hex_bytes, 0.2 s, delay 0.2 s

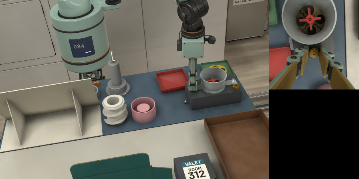R 150 934 1171, 0 100 0, -12 0 -99, 31. Camera 1037, -6 63 78, 99 10 0

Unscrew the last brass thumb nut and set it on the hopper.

800800800800801960E73
